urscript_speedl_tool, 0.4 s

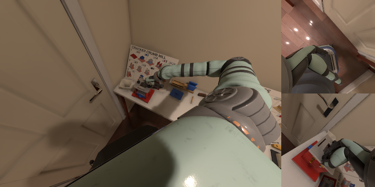R 62 570 431, 1 100 -1, -92 2 40, 16, tips 12 24 104, 17 52 105, 3 54 106. L -261 945 -20, 34 51 79, 25 -86 44, 81, tips 13 10 103, 18 -89 104, 3 -90 105. Base. Head -29 57. Camera 1563, 0 84 54, 100 0 0

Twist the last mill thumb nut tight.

speedl(in_tool([-0.002, 0.003, -0.002, 0.00, 0.02, 1.76]), a=5) # right
rq_move(250) # right
set_thumb([0.002, 0.004, -0.002]) # right
set_index([0.000, 0.000, 0.000]) # right
set_middle([0.000, -0.003, 0.000]) # right
speedl(in_tool([0.001, 0.000, 0.001, 0.00, 0.00, 0.00]), a=5) # left
rq_move(0) # left
set_thumb([0.000, 0.000, 0.000]) # left
set_index([0.000, 0.000, 0.000]) # left
set_middle([0.000, 0.000, 0.000]) # left
set_base([0.000, 0.000, 0.000])
set_head([0.00, 0.00])
